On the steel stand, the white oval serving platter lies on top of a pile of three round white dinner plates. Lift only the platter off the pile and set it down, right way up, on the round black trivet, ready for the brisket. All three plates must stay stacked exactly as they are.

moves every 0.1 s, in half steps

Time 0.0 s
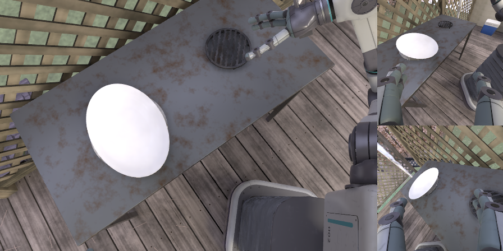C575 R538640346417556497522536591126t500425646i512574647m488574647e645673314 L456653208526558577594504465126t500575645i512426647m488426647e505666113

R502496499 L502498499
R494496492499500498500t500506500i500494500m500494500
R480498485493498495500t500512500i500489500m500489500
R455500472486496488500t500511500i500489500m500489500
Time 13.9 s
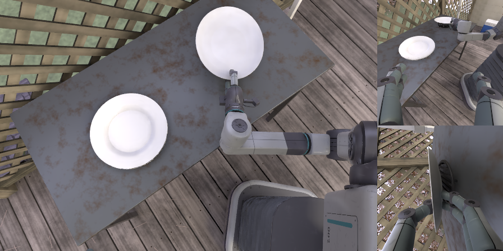C575 R532696348503532595499595468000t500493644i512507646m488508646e621700286 L456653207526558577594503465126t500575645i512426647m488426647e505666113

R502530493483500501500
R503530495483500501500
R502524496484500500500
R500518497487500500500m500476488
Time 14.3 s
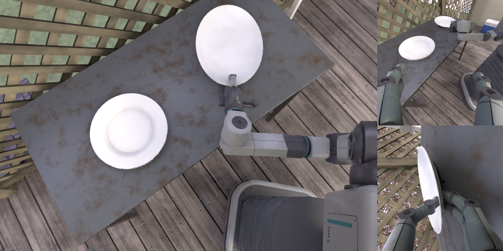C575 R532702347503543590499590457000t500494643i512508647m488508647e621701283 L456653207526558577594503465126t500575645i512426647m488426647e505666113

R502510499491500502500
R502506499494500502500
R502500499497500500500
Rt500526483i500475487m500475487
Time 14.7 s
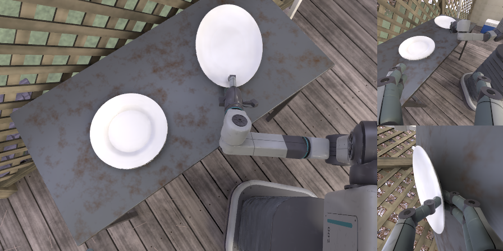C575 R532704347503546589499589454000t500495643i512508647m488508647e621701282 L456653207526558577594503465126t500575645i512426647m488426647e505666113

hold
R502496499498500501500
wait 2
Rt500520488i500481491m500480491
R503494500t500507496i500493497m500493497
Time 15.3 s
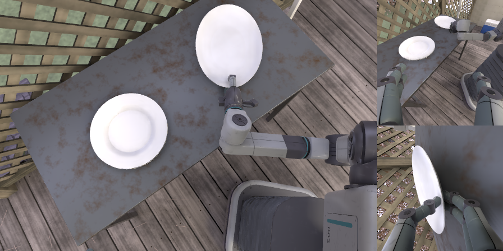C575 R532704347503547588499588453000t500494643i512508647m488508647e620701282 L456653207526558577594503465126t500575645i512426647m488426647e505666113

Rt500499500i500501500m500501500
Rt500499500i500501500
Rt500498500i500501500m500501500
R502496499t500497500i500501499m500501499
R501494492t500494501i500505499m500505499
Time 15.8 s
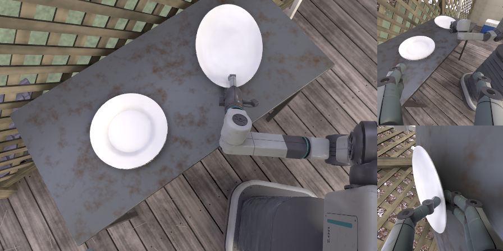C575 R532704347503547588498588453004t500492643i512512648m488513648e620701282 L456653207526558577594503465126t500575645i512426647m488426647e505666113

R502490480t500491501i500508498m500507498
R501486463t500492502i500507499m500507499
R500482449t500496501i500502500m500502500
R498476437t500494501i500503500m500503500e486508470
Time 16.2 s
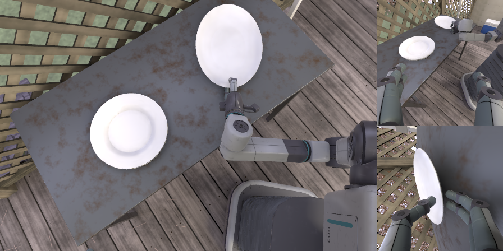C575 R532702340503547588498588453019t500483645i512519646m488519646e620702280 L456653207526558577594503465126t500575645i512426647m488426647e505666113

R499470432m500502500e479510445
R499466434t500493500i500505500m500505500e476510432
R498458437t500497500i500502500m500502500e472508420
R501450443t500494500i500506500m500506500e466504412
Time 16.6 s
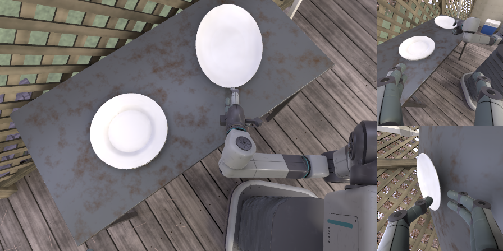C575 R532695327503547588498588453029t500477645i512522646m488522646e616703267 L456653207526558577594503465126t500575645i512426647m488426647e505666113

R500444449e465502428
R499438454e461504454
R500438462e458502464
R501452476e466502471
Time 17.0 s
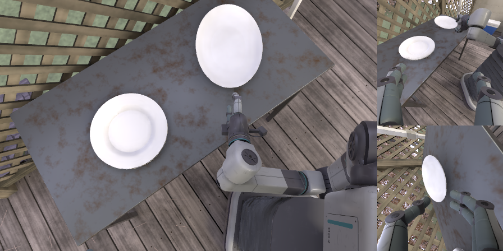C575 R531683317503547588498588453038t500472645i512527646m488527646e609704255 L456653207526558577594503465126t500575645i512426647m488426647e505666113

R502468486
R502484493
hold
hold
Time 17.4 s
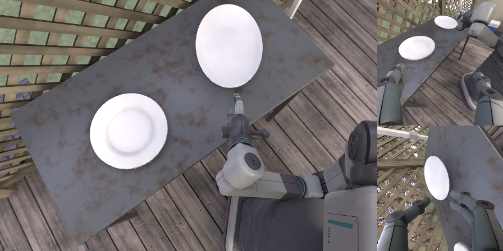C575 R531679315503547588498588453038t500472645i512527646m488527646e607704253 L456653207526558577594504465126t500575645i512426647m488426647e505666113

hold
hold
hold
R501500502
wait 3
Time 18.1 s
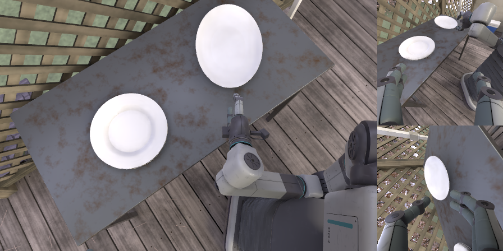C575 R531680315503547588498588453038t500472645i512527646m488527646e607704253 L456653207526558577594504465126t500575645i512426647m488426647e505666113

hold
hold
hold
hold
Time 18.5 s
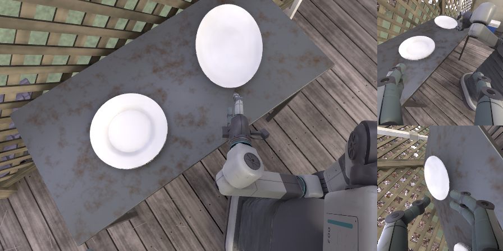C575 R531680315503547588498588453038t500472645i512527646m488527646e607704253 L456653207526558577594504465126t500575645i512426647m488426647e505666113

hold
hold
hold
hold
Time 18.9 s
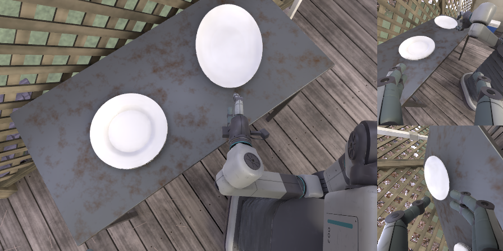C575 R531680315503547588498588453038t500472645i512527646m488527646e607704253 L456653207526558577594504465126t500575645i512426647m488426647e505666113

done
